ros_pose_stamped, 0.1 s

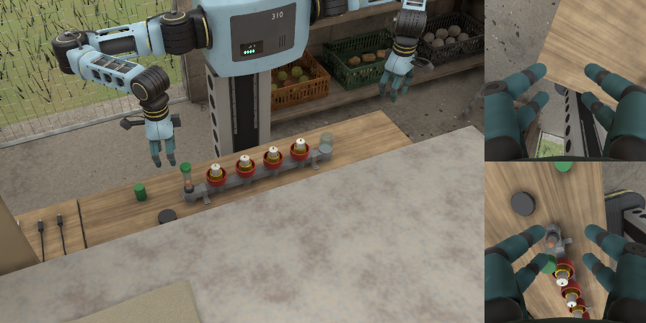R 308 -363 957, 0 1 -100, -97 26 0, 41, tips 19 -29 131, 19 28 131, -19 28 131, -19 -29 131. L 312 333 952, 0 0 -100, 44 -90 0, 39, tips 19 28 131, 19 -27 131, -19 -27 131, -19 27 131. Base. Camera 1196 -472 1783, -67 24 -70, 37 93 -3
right_pose: {position: {x: 0.3080, y: -0.3626, z: 0.9573}, orientation: {x: -0.608, y: 0.794, z: 0.003, w: 0.002}}
right_gripper: {position: 0.0407}
right_thumb: {thumb_x: 0.0188, thumb_y: -0.0286, thumb_z: 0.1312}
right_index: {index_x: 0.0186, index_y: 0.0282, index_z: 0.1315}
right_middle: {middle_x: -0.0186, middle_y: 0.0284, middle_z: 0.1311}
right_ring: {ring_x: -0.0186, ring_y: -0.0285, ring_z: 0.1315}
left_pose: {position: {x: 0.3118, y: 0.3331, z: 0.9520}, orientation: {x: 0.975, y: 0.224, z: -0.002, w: 0.002}}
left_gripper: {position: 0.0391}
left_thumb: {thumb_x: 0.0187, thumb_y: 0.0279, thumb_z: 0.1315}
left_index: {index_x: 0.0186, index_y: -0.0275, index_z: 0.1314}
left_middle: {middle_x: -0.0186, middle_y: -0.0273, middle_z: 0.1312}
left_ring: {ring_x: -0.0186, ring_y: 0.0275, ring_z: 0.1312}
base: {forward: 0.0000, left: 0.0000, turn_left: 0.000}

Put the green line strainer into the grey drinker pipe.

right_pose: {position: {x: 0.2943, y: -0.4177, z: 0.9199}, orientation: {x: -0.608, y: 0.794, z: 0.000, w: -0.001}}
right_gripper: {position: 0.0408}
right_thumb: {thumb_x: 0.0188, thumb_y: -0.0287, thumb_z: 0.1312}
right_index: {index_x: 0.0186, index_y: 0.0283, index_z: 0.1314}
right_middle: {middle_x: -0.0186, middle_y: 0.0289, middle_z: 0.1310}
right_ring: {ring_x: -0.0186, ring_y: -0.0286, ring_z: 0.1314}
left_pose: {position: {x: 0.3121, y: 0.3331, z: 0.9519}, orientation: {x: 0.975, y: 0.224, z: -0.002, w: 0.001}}
left_gripper: {position: 0.0384}
left_index: {index_x: 0.0186, index_y: -0.0272, index_z: 0.1314}
left_middle: {middle_x: -0.0186, middle_y: -0.0275, middle_z: 0.1315}
left_ring: {ring_x: -0.0186, ring_y: 0.0277, ring_z: 0.1312}
base: {forward: 0.0000, left: -0.0002, turn_left: 0.000}
